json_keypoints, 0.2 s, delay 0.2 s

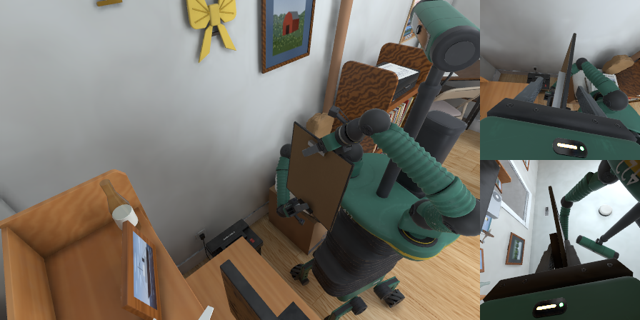R 363 -78 310, -7 59 80, -99 -11 -1, 23. L 362 -93 602, 8 -66 -75, -99 -11 -1, 80. Base. Camera 853 457 1169, -26 -71 -65, -92 40 -6
{"right": {"points": [371.6, -148.8, 213.8, 384.6, -75.7, 310.5, 341.4, -80.3, 310.1]}, "left": {"points": [353.0, -13.6, 691.2, 312.6, -98.4, 601.4, 411.8, -87.5, 601.9]}, "base": [0.0, 0.0, 0.000]}

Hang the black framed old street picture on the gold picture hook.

{"right": {"points": [371.3, -148.6, 216.4, 373.1, -76.8, 313.0, 352.5, -79.1, 312.9]}, "left": {"points": [349.8, 5.5, 712.4, 309.8, -81.9, 624.8, 409.2, -70.9, 625.6]}, "base": [0.0, 0.1, 0.000]}
